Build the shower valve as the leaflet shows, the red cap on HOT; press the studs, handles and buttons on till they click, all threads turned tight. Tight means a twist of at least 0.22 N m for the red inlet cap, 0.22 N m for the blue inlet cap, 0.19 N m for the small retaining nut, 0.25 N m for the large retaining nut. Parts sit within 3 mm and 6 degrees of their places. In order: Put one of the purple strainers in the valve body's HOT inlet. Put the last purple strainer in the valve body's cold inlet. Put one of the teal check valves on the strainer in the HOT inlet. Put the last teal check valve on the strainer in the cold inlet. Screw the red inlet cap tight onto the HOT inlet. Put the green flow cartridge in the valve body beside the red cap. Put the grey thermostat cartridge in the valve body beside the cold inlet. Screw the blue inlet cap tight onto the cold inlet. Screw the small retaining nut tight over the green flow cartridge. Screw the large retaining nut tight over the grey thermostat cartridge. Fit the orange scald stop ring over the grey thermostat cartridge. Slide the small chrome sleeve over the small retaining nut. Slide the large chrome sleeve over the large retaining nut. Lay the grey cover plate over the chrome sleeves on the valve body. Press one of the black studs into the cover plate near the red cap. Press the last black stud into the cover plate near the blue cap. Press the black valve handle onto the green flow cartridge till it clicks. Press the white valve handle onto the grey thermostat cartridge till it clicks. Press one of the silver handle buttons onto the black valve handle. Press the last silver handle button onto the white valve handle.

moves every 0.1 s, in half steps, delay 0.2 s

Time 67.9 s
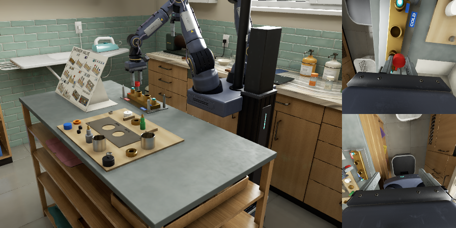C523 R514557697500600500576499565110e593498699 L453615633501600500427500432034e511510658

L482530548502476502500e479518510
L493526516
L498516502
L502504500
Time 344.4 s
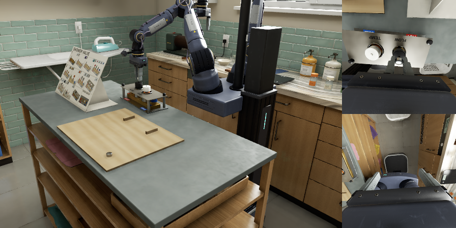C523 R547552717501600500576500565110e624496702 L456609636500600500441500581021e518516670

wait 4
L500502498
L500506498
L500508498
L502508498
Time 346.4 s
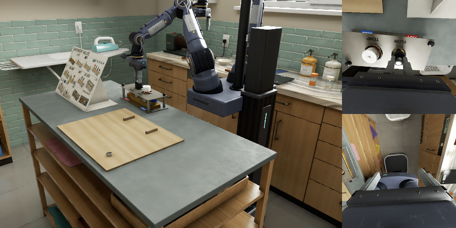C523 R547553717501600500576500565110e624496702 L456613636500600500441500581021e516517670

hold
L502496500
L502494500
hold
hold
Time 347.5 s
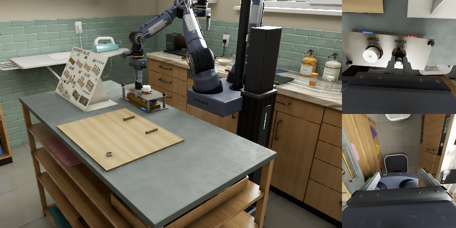C523 R547552717500600500576500565110e624496702 L456613636500600500441500581021e516516669

L502484500
L502490498
hold
hold
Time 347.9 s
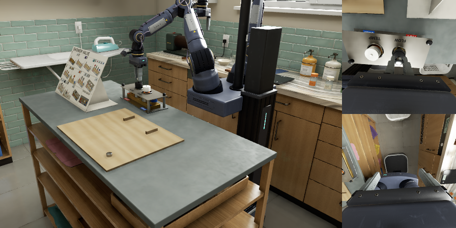C523 R547552717500600500576500565110e624496702 L456610636500600500441500581021e518515669

hold
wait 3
L502502500
L504506499
L504508499
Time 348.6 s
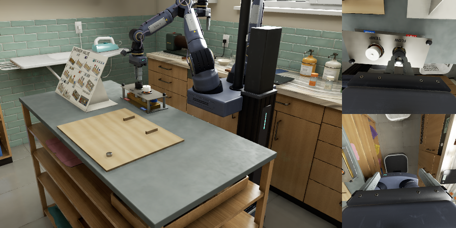C523 R547552717500600500576500565110e624496702 L456609636500600500441500581021e518515669

L504508499
L502510500
L502510498
L502510498
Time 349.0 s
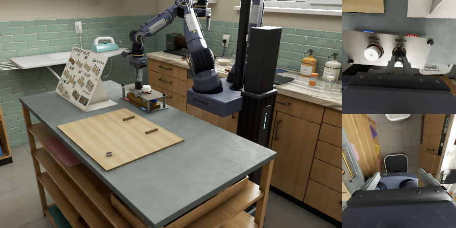C523 R547552717500600500576500565110e624496702 L456611636500600500441500581021e517516669

L502510500
L502510500
L504514499
L504516499
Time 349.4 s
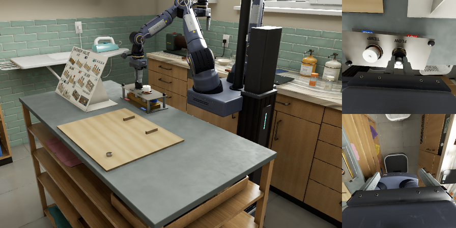C523 R547552717500600500576500565110e624496702 L456613636500600500441500581021e516516669

L500500498500500500500
L502500498
hold
L504500499
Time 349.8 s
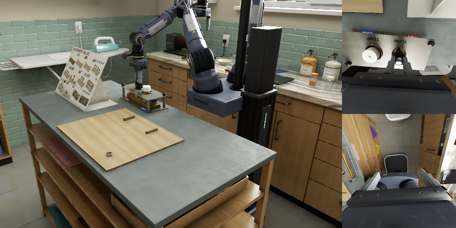C523 R547553717501600500576500565110e624496702 L456613636500600500441500581021e516516669

hold
hold
L504496499
L504494499
hold
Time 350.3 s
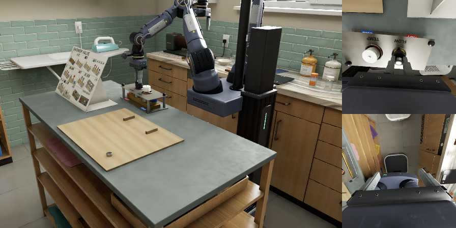C523 R547552717500600500576500565110e624496702 L456613636500600500441500581021e516516669

hold
hold
L502492498
L502484498
L502482500
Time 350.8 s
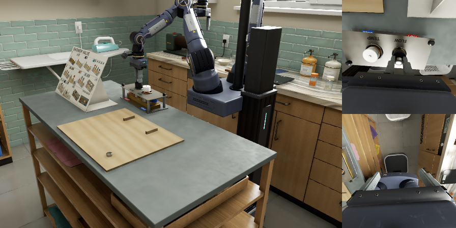C523 R547552717500600500576500565110e624496702 L456613636500600500441500581021e517516669

L502484500
hold
hold
hold
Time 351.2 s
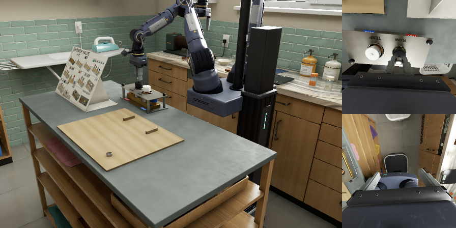C523 R547552717500600500576500565110e624496702 L456609636500600500441500581021e518515668

hold
hold
L502498498
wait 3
L502502500
L500506502
L500508502
L498508500
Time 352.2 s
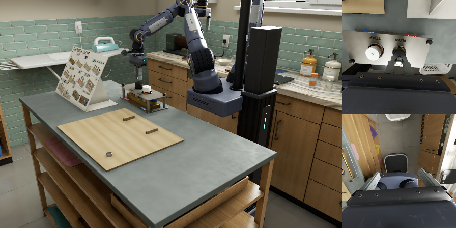C523 R547552717500600500576500565110e624496702 L456609636500600500441500581021e518515668

L500510500
L502510500
L502510498
L502510498
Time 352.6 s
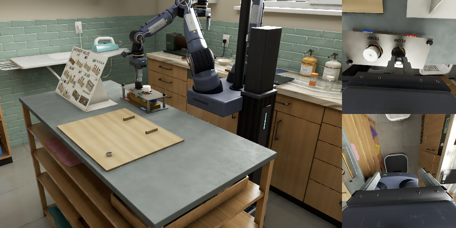C523 R547552717500600500576500565110e624496702 L456612637500600500441500581021e517515669

L502510500
L502510500
L502512500
hold
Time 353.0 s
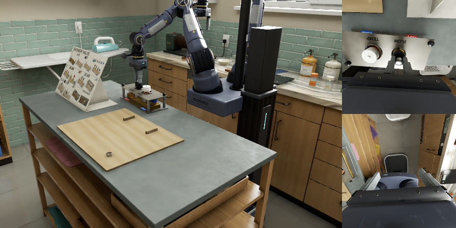C523 R547552717500600500576500565110e624496702 L456613637500600500441500581021e516516669

L500500498
L502500500
L502500500
hold
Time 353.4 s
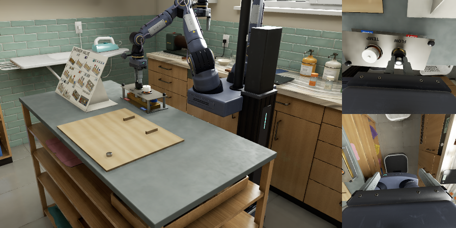C523 R547553717500600500576500565110e624496702 L456613637500600500441500581021e516516669

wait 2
L502496500
L502494500
L502494500
L502496500
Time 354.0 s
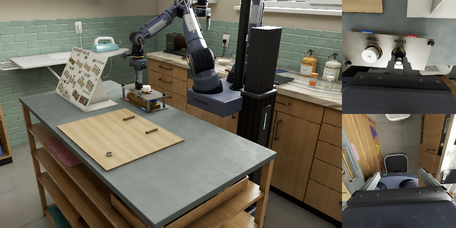C523 R547552717501600500576500565110e624496702 L456613637500600500441500581021e516516669

hold
hold
L502486498
L500476490
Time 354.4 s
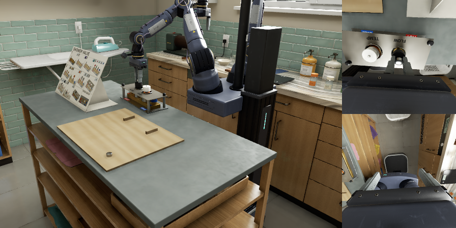C523 R547552717500600500576500565110e624496702 L456613637500600500441500581021e517515669

L493484459
L483504426
L477526403
L476540399e414508450
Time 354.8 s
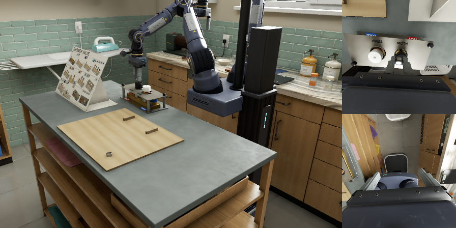C523 R547552717500600500576500565110e624496702 L455610631500600500441500581021e516514666

L476546397500500500500e410518447
L476548399e412522440
L478550396e416528436
L479548400e422534435
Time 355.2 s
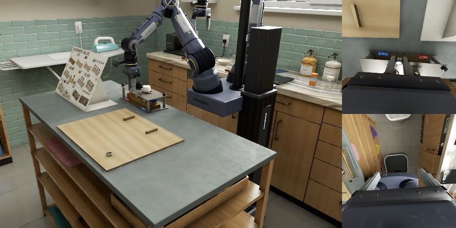C523 R547553717500600500576500565110e624496702 L449619609501600500441500581021e498515655

L480550410e429540439
L483550424e438542448
L491542451e457536465
L498530478
